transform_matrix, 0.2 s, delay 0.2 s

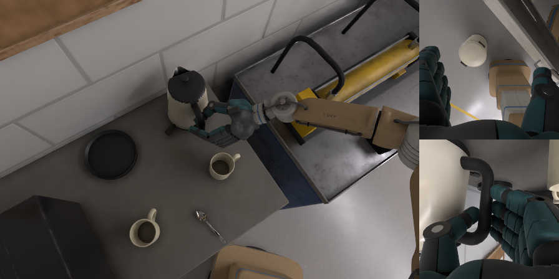R 462 -604 140, 83 26 -49, -31 95 -1, 16, tips 0 -29 180, 43 13 184, 14 13 184, -14 12 184, -43 12 184. L 654 240 126, 0 0 -100, 0 -100 0, 156, tips 0 97 180, 43 -93 183, 14 -93 183, -14 -93 183, -43 -93 183. Camera 414 -317 932, 2 -31 -95, -97 -22 5
right matrix: -0.467 -0.308 0.829 0.462 -0.159 0.951 0.264 -0.604 -0.870 -0.008 -0.493 0.140; gripper: 0.016; thumb: 0.000 -0.029 0.180; index: 0.043 0.013 0.184; middle: 0.014 0.013 0.184; ring: -0.014 0.012 0.184; little: -0.043 0.012 0.184
left matrix: 1.000 0.001 -0.002 0.654 0.001 -1.000 0.005 0.240 -0.002 -0.005 -1.000 0.126; gripper: 0.156; thumb: 0.000 0.097 0.180; index: 0.043 -0.093 0.183; middle: 0.014 -0.093 0.183; ring: -0.014 -0.093 0.183; little: -0.043 -0.093 0.183

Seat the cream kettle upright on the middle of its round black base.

right matrix: -0.446 -0.307 0.841 0.464 -0.197 0.950 0.243 -0.602 -0.873 -0.057 -0.484 0.171; gripper: 0.002; thumb: 0.000 -0.003 0.170; index: 0.043 0.001 0.179; middle: 0.014 0.001 0.179; ring: -0.014 0.001 0.179; little: -0.043 0.001 0.179
left matrix: 1.000 0.001 -0.002 0.653 0.001 -1.000 0.005 0.241 -0.002 -0.005 -1.000 0.126
